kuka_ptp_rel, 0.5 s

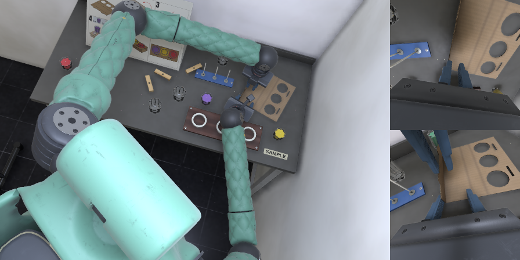R joints 23 7 -54 93 -12 -60 -136, 762 179 16, 76 24 -60, 31 -95 1, 54. L joints 63 40 -82 91 69 -81 -111, 806 202 69, 0 0 -100, 31 -95 0, 16. Torso joints 870. Base. Camera 61 -101 1349, 31 22 -93, 76 -64 10

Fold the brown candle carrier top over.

R: PTP_REL {A1 0.05, A2 -0.02, A3 -0.01, A4 0.01, A5 -0.01, A6 -0.08, A7 -0.04}
R: GRIP(53.4)
L: PTP_REL {A1 0.36, A2 -10.96, A3 -1.70, A4 -6.36, A5 -1.84, A6 -0.23, A7 4.08}
L: GRIP(0.0)
